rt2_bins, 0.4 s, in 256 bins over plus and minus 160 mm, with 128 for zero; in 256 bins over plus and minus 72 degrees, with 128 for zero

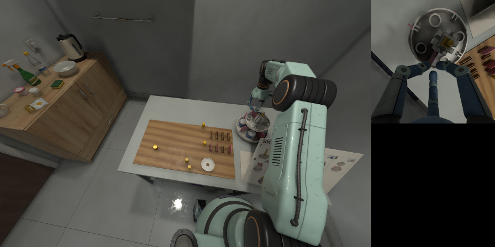R 608 -143 961, -20 -13 -97, -46 89 -3, 14, tips 0 -15 146, 13 8 147, -13 8 146. Base. Camera 39 220 1559, 55 8 -83, 14 -99 0

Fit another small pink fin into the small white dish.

0 97 165 140 129 129 117 230 128 128 128 128 128 128 128 128 128 128 128 128
